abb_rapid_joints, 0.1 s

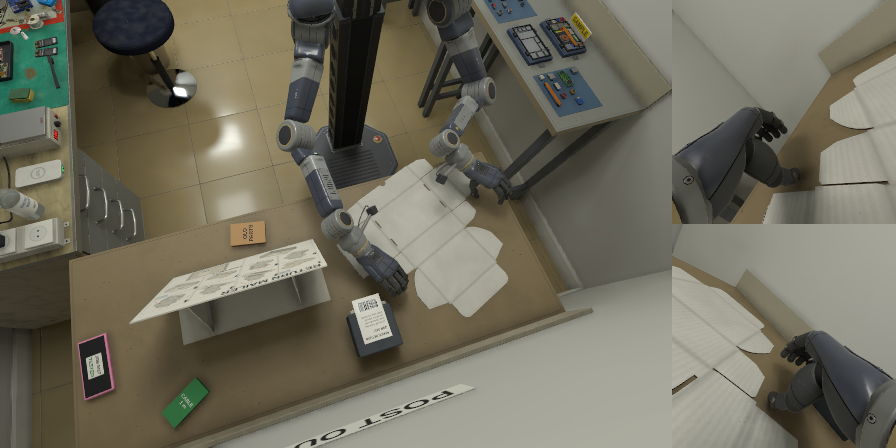R joints 23 62 -50 38 93 -35 -57, 773 -167 33, 42 28 -86, 72 48 50, 59, tips 14 10 124, 21 84 126, 4 84 125, -12 85 122, -28 87 109. L joints 25 47 -73 85 -24 -94 82, 617 217 34, 39 36 -85, -63 -56 -53, 59, tips 14 -10 125, 21 -84 125, 4 -84 125, -12 -85 122, -28 -87 110. Torso joints 529. Base. Camera 899 -408 983, -33 13 -94, 29 96 3
T_ROB_R: MoveAbsJ [23.5,62.3,-49.9,37.6,93.1,-35.5,-56.9], vmax, fine, tool0;
T_ROB_R: g_MoveTo 59.1;
T_ROB_R: Set_thumb [14.4,10.2,124.2];
T_ROB_R: Set_index [21.0,84.3,125.5];
T_ROB_R: Set_middle [4.1,84.3,125.4];
T_ROB_R: Set_ring [-12.4,85.3,121.7];
T_ROB_R: Set_little [-27.7,86.9,109.3];
T_ROB_L: MoveAbsJ [25.5,47.2,-72.6,84.5,-24.4,-93.6,81.8], vmax, fine, tool0;
T_ROB_L: g_MoveTo 59.2;
T_ROB_L: Set_thumb [14.5,-10.0,124.7];
T_ROB_L: Set_index [21.0,-84.1,125.3];
T_ROB_L: Set_middle [4.1,-84.5,125.1];
T_ROB_L: Set_ring [-12.4,-84.9,121.6];
T_ROB_L: Set_little [-27.5,-86.7,109.5];
Set_torso [528.6];
Set_base [0.0,0.0,0.0];

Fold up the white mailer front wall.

T_ROB_R: MoveAbsJ [23.1,62.1,-49.7,37.0,93.4,-35.4,-57.6], vmax, fine, tool0;
T_ROB_R: g_MoveTo 60.2;
T_ROB_R: Set_thumb [14.6,9.2,124.3];
T_ROB_R: Set_index [21.0,83.9,125.4];
T_ROB_R: Set_ring [-12.4,85.1,121.7];
T_ROB_R: Set_little [-27.4,86.6,109.5];
T_ROB_L: MoveAbsJ [25.4,47.0,-72.7,84.0,-24.4,-93.2,82.0], vmax, fine, tool0;
T_ROB_L: g_MoveTo 60.4;
T_ROB_L: Set_thumb [14.7,-9.0,124.8];
T_ROB_L: Set_index [20.9,-84.8,125.8];
T_ROB_L: Set_middle [4.1,-84.8,125.4];
T_ROB_L: Set_ring [-12.5,-85.3,121.6];
T_ROB_L: Set_little [-27.5,-86.6,109.5];
